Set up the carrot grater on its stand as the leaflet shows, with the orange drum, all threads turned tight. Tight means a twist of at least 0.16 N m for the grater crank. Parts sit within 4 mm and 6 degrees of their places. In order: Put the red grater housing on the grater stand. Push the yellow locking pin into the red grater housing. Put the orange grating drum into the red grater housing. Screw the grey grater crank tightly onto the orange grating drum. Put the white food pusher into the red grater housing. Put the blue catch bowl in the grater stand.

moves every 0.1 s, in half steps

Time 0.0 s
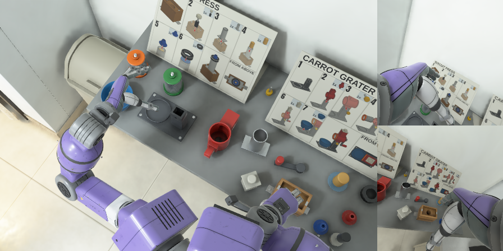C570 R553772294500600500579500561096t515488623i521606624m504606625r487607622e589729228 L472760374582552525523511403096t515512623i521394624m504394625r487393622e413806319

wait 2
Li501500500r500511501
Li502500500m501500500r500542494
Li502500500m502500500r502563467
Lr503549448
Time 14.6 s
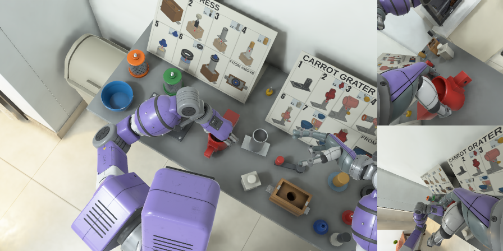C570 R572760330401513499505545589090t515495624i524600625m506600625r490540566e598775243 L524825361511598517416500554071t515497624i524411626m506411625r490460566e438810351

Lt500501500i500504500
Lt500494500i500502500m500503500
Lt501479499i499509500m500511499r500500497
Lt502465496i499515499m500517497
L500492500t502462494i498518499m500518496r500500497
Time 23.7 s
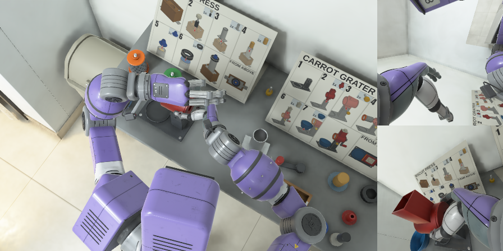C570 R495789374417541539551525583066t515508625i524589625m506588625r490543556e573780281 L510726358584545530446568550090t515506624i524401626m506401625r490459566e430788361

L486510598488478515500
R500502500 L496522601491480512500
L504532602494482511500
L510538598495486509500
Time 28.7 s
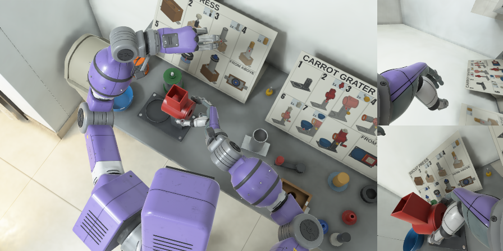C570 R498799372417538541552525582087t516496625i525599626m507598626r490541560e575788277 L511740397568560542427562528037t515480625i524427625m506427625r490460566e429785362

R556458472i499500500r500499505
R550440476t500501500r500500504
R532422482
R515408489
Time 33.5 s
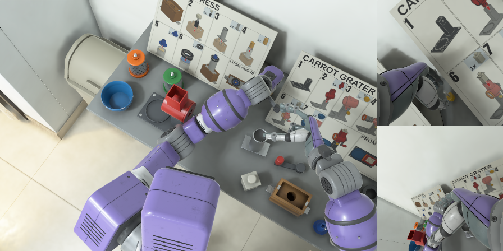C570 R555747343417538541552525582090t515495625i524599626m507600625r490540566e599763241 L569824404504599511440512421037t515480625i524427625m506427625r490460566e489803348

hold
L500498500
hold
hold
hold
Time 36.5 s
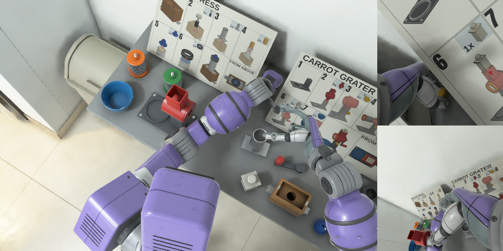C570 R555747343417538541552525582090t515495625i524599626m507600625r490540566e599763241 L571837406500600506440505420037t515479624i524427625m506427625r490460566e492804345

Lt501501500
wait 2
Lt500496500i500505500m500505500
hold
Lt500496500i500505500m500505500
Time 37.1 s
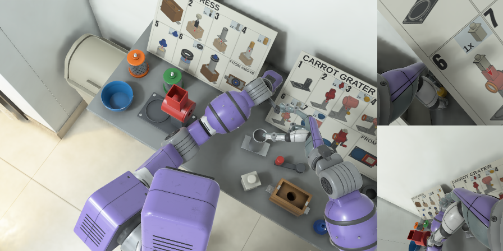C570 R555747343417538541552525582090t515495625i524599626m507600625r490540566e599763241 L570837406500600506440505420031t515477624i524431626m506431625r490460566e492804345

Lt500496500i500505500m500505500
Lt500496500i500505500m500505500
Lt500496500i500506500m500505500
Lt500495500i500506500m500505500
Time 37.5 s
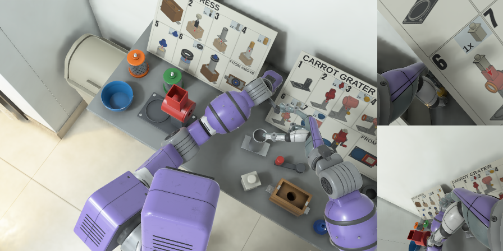C570 R555747343417538541552525582090t515495625i524599626m507600625r490540566e599763241 L571837406500600506440505420021t515473624i524437626m506437625r490460566e492804345

Lt500495500i500506500m500505500
Lt500499500i500501500m500506500
Lt501494499i499503499m500502499
Lt501486496i499506498m500505497r500500497
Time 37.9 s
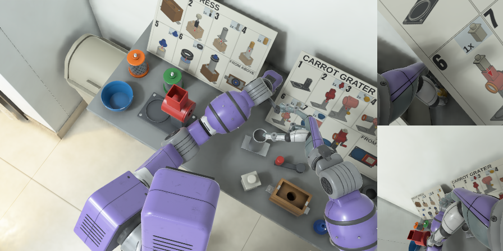C570 R555747343417538541552525582090t515495625i524599626m507600625r490540566e599763241 L571837406500600506440505420018t515473625i524440626m506440626r490460566e492804345

Lt502479493i498510496m500508495
L498496499503500499500t502479493i498510496r500500497
L497488497506500496500t502479493i498511496m500510495r500500497
L490478486514500490500
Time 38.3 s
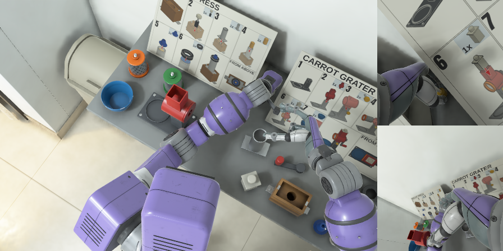C570 R555747343417538541552525582090t515495625i524599626m507600625r490540566e599763241 L570835405503599510440509421015t515470624i524440625m506440625r490460562e491805345

L482468469522500487500r500500497
L471464453525500484500m499510496r500499497
L463464439528500483500
L459464429528500483500r500499497
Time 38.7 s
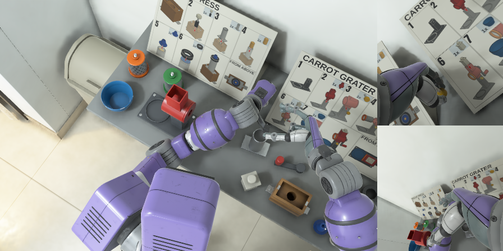C570 R555747343417538541552525582090t515495625i524599626m507600625r490540566e599763241 L564827395515594530443533425015t515470624i524440625m506440625r490459558e478818341

L456462423525502480500
L451462428517504479500
L439462434507508477500r500499499e421532476
L436458448498512476500e419518488
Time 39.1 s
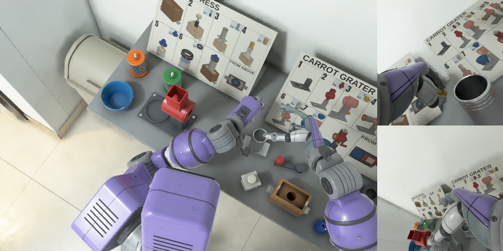C570 R555747343417538541552525582090t515495625i524599626m507600625r490540566e599763241 L552818380532587538447550431015t515470624i524440625m506440625r490458556e462827334

L437446457490514475500e423506499
L444432468488518476500
L452422475489520479500
L458412480491520479500
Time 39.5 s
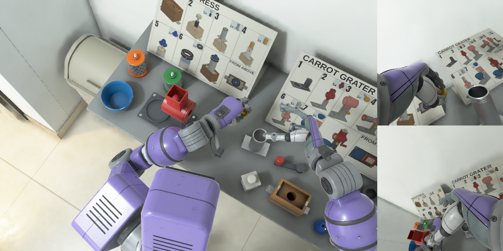C570 R555747343417538541552525582090t515495625i524599626m507600625r490540566e599763241 L541803372552582526447554435015t515470624i524440625m506440625r490457556e448827335

L463406484492522482500
L466404487490522486500
L468406490492522488500
L466404487493524491500
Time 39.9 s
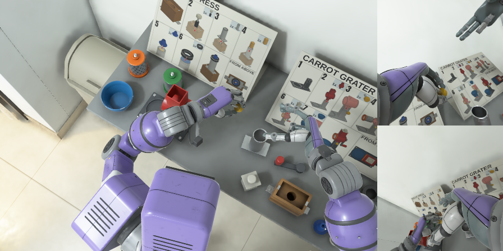C570 R555747343417538541552525582090t515495625i524599626m507600625r490540566e599763241 L534781369563577511442556441015t515470624i524440625m506440625r490457556e443819344

L466408483493526497500
L462412475491528501500
L459422463489528506500
L455440451487526512500
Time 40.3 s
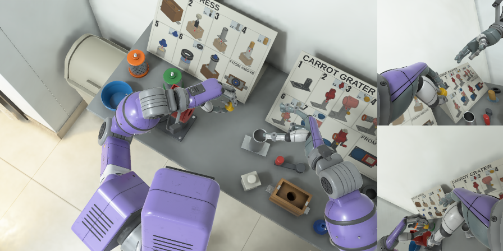C570 R555747343417538541552525582090t515495625i524599626m507600625r490540566e599763241 L525763361562579493430551450015t515470624i524440625m506440625r490457556e441805355

L454460442487522518500
L461476445488516519500
L475490458491510514500
L487498473495506509500
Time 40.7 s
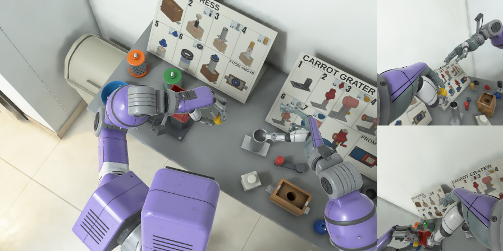C570 R555747343417538541552525582090t515495625i524599626m507600625r490540566e599763241 L517759350551584481420538454015t515470624i524440625m506440625r490457556e439795361

hold
L499500497
hold
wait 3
B499503501
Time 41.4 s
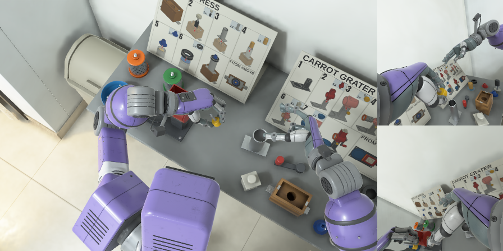C570 R555747343417538541552525582090t515495625i524599626m507600625r490540566e599763241 L517759349550585481419537455015t515470624i524440625m506440625r490457556e439794361

B499507502
B498511504
B497514505
B497518506
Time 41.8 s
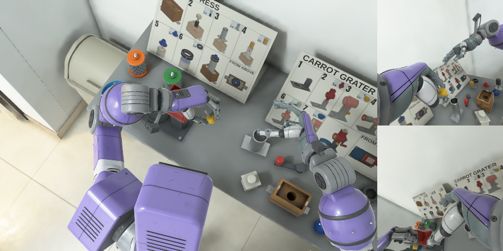C570 R551747347417538540551525582090t515495625i524599626m507600625r490540566e596763245 L512759352550585481420537454015t515470624i524440625m506440625r490457556e434794363

B496521507
B495524508
B495526509
B495529511
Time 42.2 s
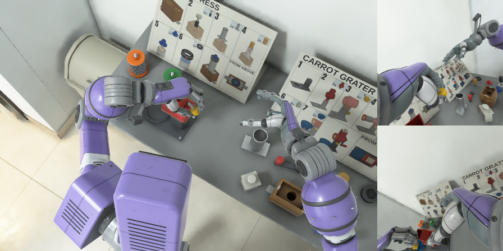C570 R539747354416538538549525584090t515495625i524599626m507600625r490540566e587763254 L501759359550585483421537452015t515470624i524440625m506440625r490457556e423794368

B494531511
B493533511
B493535512
B493536513
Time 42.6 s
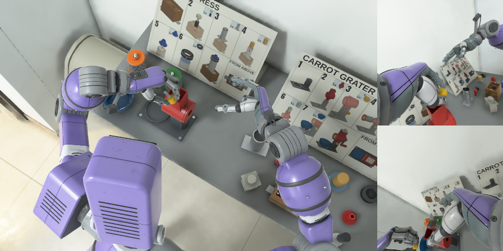C570 R523747364414538535546525585090t515495625i524599626m507600625r490540566e574763265 L485759367551585484422537449015t515470624i524440625m506440625r490457556e406794374

B493537513
B493537513
B492538513
B492538513
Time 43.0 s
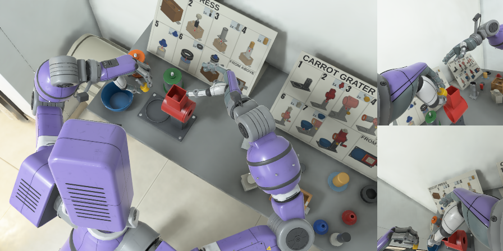C570 R504747375413538531542525587090t515495625i524599626m507600625r490540566e559763278 L465759377552585486425537446015t515470624i524440625m506440625r490457556e387794380

B493538513
B493537513
B493536513
B493534512
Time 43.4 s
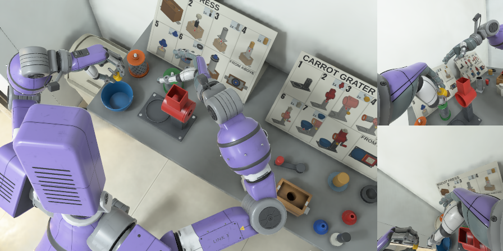C570 R485747385412538528539525589090t515495625i524599626m507600625r490540566e544763290 L446759385552584488427537443015t515470624i524440625m506440625r490457556e368794385

B493533512
B494531511
B495528510
B495526509
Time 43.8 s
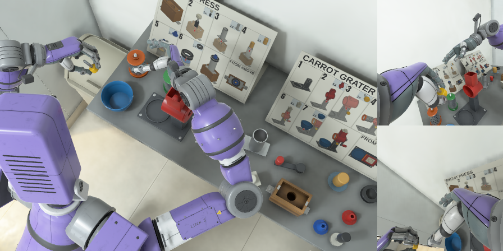C570 R468747392411538525536525590090t515495625i524599626m507600625r490540566e530763300 L429759391553584490429538441015t515470624i524440625m506440625r490457556e351794388

B495524508
B496520507
B497516506
B498513504
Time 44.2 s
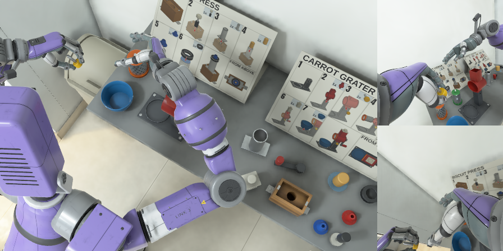C570 R457747397410538523534525591090t515495625i524599626m507600625r490540566e521763306 L418759395553584491430538439015t515470624i524440625m506440625r490457556e340794391

B498510503
Lt503480493i498512496 B499507502
hold
hold
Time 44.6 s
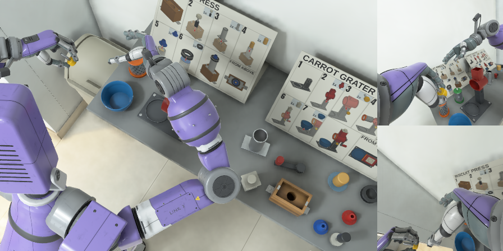C570 R453747399410538522533525591090t515495625i524599626m507600625r490540566e518763308 L414759397553584492431538439015t515470624i525440625m506440625r490457556e336794392

hold
hold
hold
R491510490499502504500t500501500i500499500m500499500 L509508499498504499500
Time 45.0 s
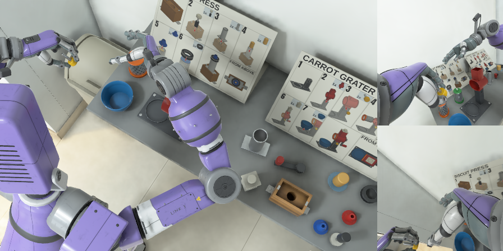C570 R454747399410538522533525591090t515495625i524599626m507600625r490540566e518763308 L415759396553585492431537439015t515470624i525440625m506440625r490457556e337794391

R486522475496506511500t500506500i500493500m500493500 L524520498495510496500
R481538459491510518500t500511500i500489500m500488500 L542536497490518492500
R476554446489512524500t500510500i500489500m500488500 L551548496486526491500
R480566441489514528500t500510500i500489500m500488500 L553558495485530488500
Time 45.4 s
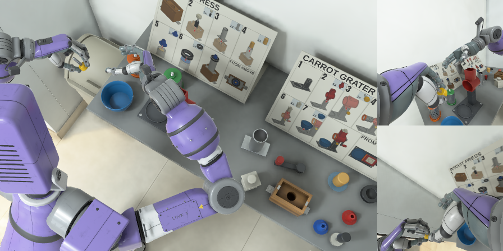C570 R449754391408528527536534587069t516504625i524588626m507589626r490540566e521768300 L423766395555581479425537446015t515470624i525440625m506440625r490457556e342802389

R489570440489514530500t499510500i500489500m500488500 L552562494483530487500
R499572446489514530500t500509500i500489500m500488500 L543564493482528487500
R503574452488514532500t500509500i500495500m500495500 L538566491482528487500
R507574458490512532500t500498500 L533566491482528487500e535554458
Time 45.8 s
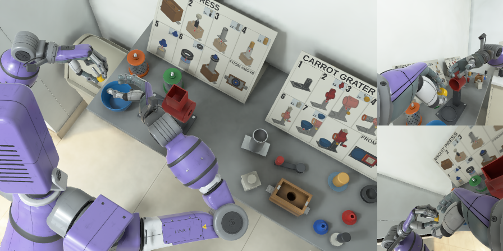C570 R448768380407512535536548580046t515514625i524576626m506576626r490540566e524779283 L432778393555572459418538457015t515470624i525440625m506440625r490457556e348815381

R509572465490512532500t500507499i500494499m500494499r500500499 L529558492480528484500e536546462
R511570472490512532500t500502500i500497500m500498500r500500501 L524550492480526484500e531534469
R510568480490512532500t500505500r500500501 L519540494482522487500
R509564486490512532500 L512528496486516491500
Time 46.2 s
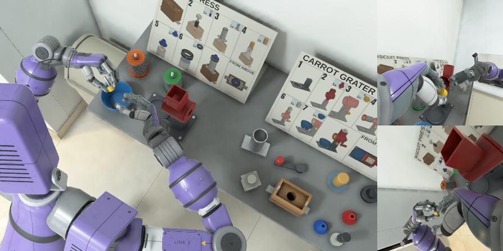C570 R450784373411489544528563572039t515519625i524573626m507573625r490540566e522786269 L438790390552557436415543469015t515470624i525440625m506440625r490457556e355823374

R507562494490512532500 L507516498491512495500
R502558501490512532500 L504508500
R499550504492512533500
R498540510492512531500
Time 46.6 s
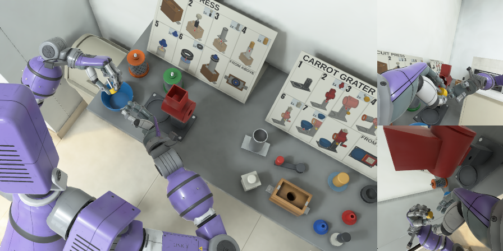C570 R451796373421471553517574565038t515521625i524573626m507573626r490540566e518795264 L439793390550553431415544472015t515470624i525440625m506440625r490457556e357824373

R494534515490510532500
R493522519490510531500
R491514518491510529500
R492508514494508521500
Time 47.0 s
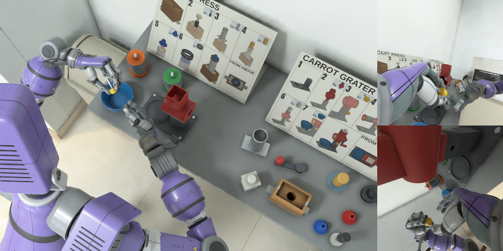C570 R450801377433457561503580559038t515521625i524573626m507573626r490540566e511807265 L439793390550553431415544472015t515470624i525440625m506440625r490457556e357824373

R496504509496504516500
hold
R499500502
hold
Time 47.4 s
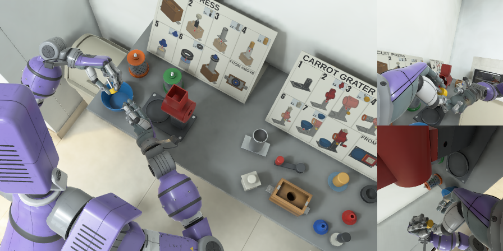C570 R450801378438454563499581558038t515521625i524573626m507573626r490540566e508811265 L439793390550553431415544472015t515470624i525440625m506440625r490457556e357824373

R500500500500502500500
hold
R500500500500500500500
hold
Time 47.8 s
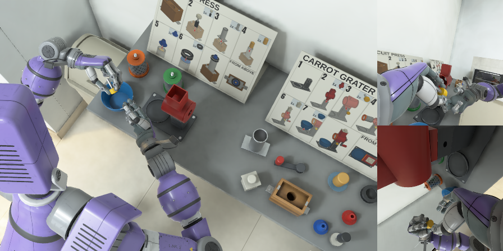C570 R450801378438454564499581558038t515521625i524573626m507573626r490540566e508811265 L439793390550553431415544472015t515470624i525440625m506440625r490457556e357824373

R500500500
R497498501
R491494507
R484490513e490516520
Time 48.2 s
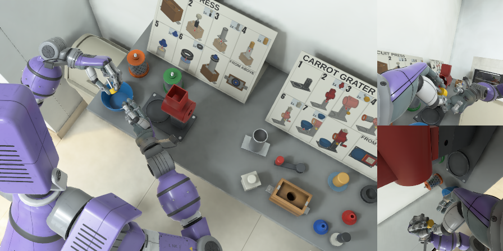C570 R449800379438454563499581558038t515521625i524573626m507573626r490540566e507812266 L439793390550553431415544472015t515470624i525440625m506440625r490457556e357824373

R474484522e483526534
R467478530501500503500
R472478530
R476482523
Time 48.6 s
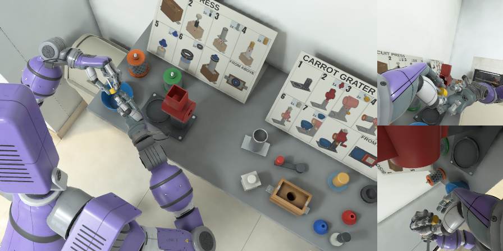C570 R443796385438453563498581559038t515521625i524573626m507573626r490540566e502819274 L439793390550553431415544472015t515470624i525440625m506440625r490457556e357824373

R484488515
R490494509
hold
hold
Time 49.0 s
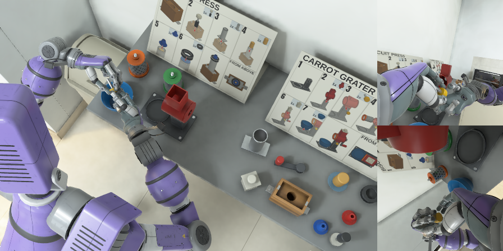C570 R441795387438453563498581558038t515521625i524573626m507573626r490540566e500821278 L439793390550553431415544472015t515470624i525440625m506440625r490457556e357824373

hold
Rt500505500i500494500m500494500 Lt504480494i497512496
hold
Rt500506500i500494500m500494500
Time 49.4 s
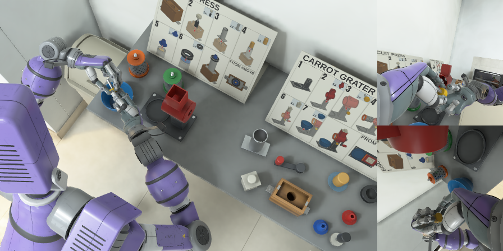C570 R441795387438453563498581558028t515525625i524568626m506568626r490540566e500821278 L439793390550553431415544472015t516471624i524440626m506441625r490457556e357824373

Rt500506500i500494500m500494500
Rt500506500i500494500m500494500
Rt500505500i500493500m500494500
Rt500500499i500493499m500494499
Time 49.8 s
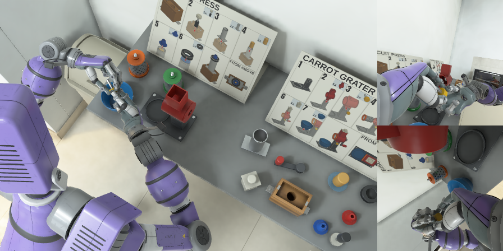C570 R441795387438453563498581558019t515529625i524563627m507562626r490540566e500821278 L439792390550553431415544472015t516471624i524440626m506441625r490457556e357824373

R500498500t500508497i499494498m500496498r500500499
Rt502522493i498489496m499492496r500500497 Lt502479494
Rt503534486i497484493m499487493
Rt504536484i497482492m499484492r500500497 Lt501482495i498511496m500507497
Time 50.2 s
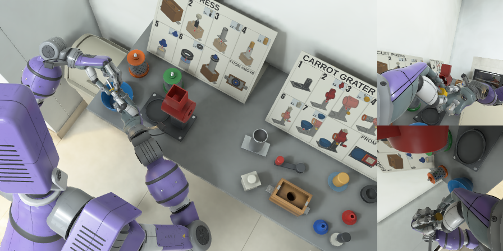C570 R441794387438453563498581558015t515531624i524562626m506561625r490540564e500821278 L439792390550553431415544472015t516471625i524440626m506441625r490457556e357824373

Ri497481492r500500497 Lt500485496i498510497m500506498
Rt504534485r500500497 Lm500506497
Rr500500497
Rr500501497
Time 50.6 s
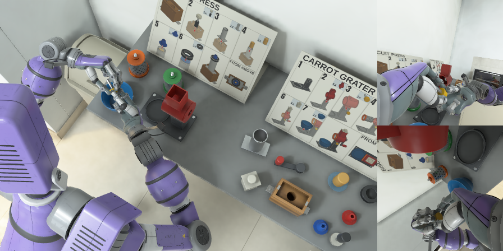C570 R441795387438453563498581558015t515532624i525562625m507561625r490541560e500821278 L439792390550553431415544472016t516471625i524440626m506440625r490457556e357824373

Lt500492498i499505498m500504498
Rt505534485r500501497 L499500502501502498500t501500500i500499500m500500501
Lt500501500m500499500
L499500502499500502500t500502500i500499500m500499500
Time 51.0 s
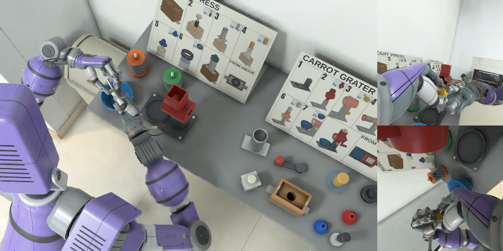C570 R441795387438453563498581558015t515532624i525562625m507561625r490542557e500821278 L439792390550553431415544473019t516473625i524438626m507439626r490457556e358824373

Rr500501499 Lt499502500i500498500m500498500
Lt500503500i500498500m500498500
L493496506t499507499i499490499m500490499r500501504
L487486517t499511499i499486499m499484498r500501505
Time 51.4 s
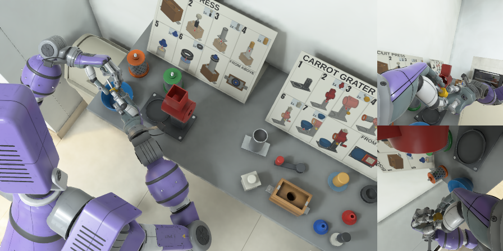C570 R441794387438453563498581559014t515532624i525562625m507561625r490543556e500821278 L438792391549553431414543472031t515478624i524432626m507432625r490458558e357824374

R502502501499500502500 L478476530498498499500t499514499i500484499m500483499r500501505
R504504500499502508500 L469468542496498500500t500516500i500484500m500484500r500501505
R507508498496506516500 L469468542492496505500t500517500i500484500m500485500r500501505
R510510497495508524500 L475476531483492511500t500517500i500485500m500484500
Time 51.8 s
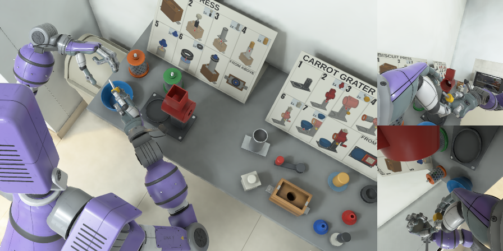C570 R442795387444449566493582557014t515532624i525562625m507561625r490543556e498822276 L432785399550551430414540468073t515498624i524410626m506410625r490459565e355819379

R512512496495508530500 L482488519475490514500i500488500m500488500
R513514494495510535500 L489496511471488515500t500505500
R514514490495510535500 L491500507470486516500i500497500
R515516489495510535500 L492500505470486516500
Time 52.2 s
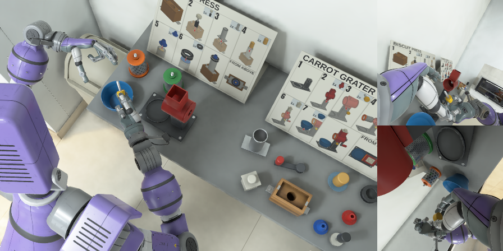C570 R446798385463440571476580555014t515532624i525562625m507561625r490543556e490828270 L430784402551541424414520453090t515506624i524401625m506401625r490460566e351817380

R516518487495510536500t506534485 L490500505470486516500
R517520483495508536500 L489502506470486516500
R518518481495508535500 L489502506470486516500
R518518481497508535500 L488502504470486516500
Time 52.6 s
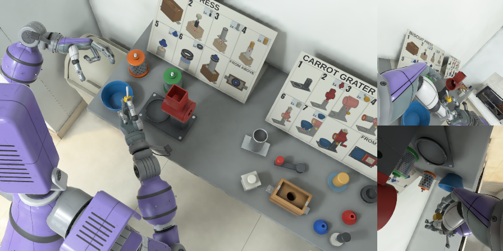C570 R451802382485435575459573555015t516532624i525562625m507561625r490543556e483831262 L428784403555530422419498442090t515506624i524400625m506401625r490460566e346816380

R517518479497508537500 L488504504471484515500
R517520477497506537500 L485504505471484515500
R517518477497506535500 L483504504471486515500
R518518475497506535500 L485502505468486516500
